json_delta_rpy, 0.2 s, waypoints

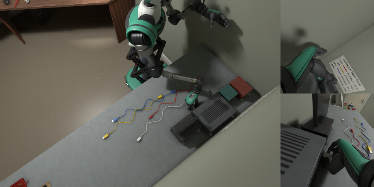R 478 -425 20, 32 -28 -91, -61 -79 3, 5, tips 17 33 106, 18 60 109, 6 45 63, -10 43 57, -22 42 51. L 475 9 437, 50 -86 -12, -85 -51 11, 96, tips 15 12 123, 21 -106 124, 4 -106 125, -13 -107 122, -28 -104 102. Base. Camera 324 -968 1465, -17 35 -92, 95 32 -6

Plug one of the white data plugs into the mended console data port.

{"right": {"position": {"x": 7.3, "y": -1.2, "z": 1.4}, "rotation": {"roll": 0.0, "pitch": -0.1, "yaw": 0.1}, "grip": 0.00, "thumb": {"thumb_x": 3.8, "thumb_y": 23.5, "thumb_z": -15.1}, "index": {"index_x": 5.1, "index_y": -24.0, "index_z": -18.0}, "middle": {"middle_x": 0.0, "middle_y": 0.0, "middle_z": 0.2}, "ring": {"ring_x": 0.0, "ring_y": 0.1, "ring_z": 0.4}, "little": {"little_x": 0.7, "little_y": -0.7, "little_z": -0.3}}, "left": {"position": {"x": 1.1, "y": 0.0, "z": -0.4}}, "base": {"forward": -0.1, "left": 0.1, "turn_left": 0.0}}
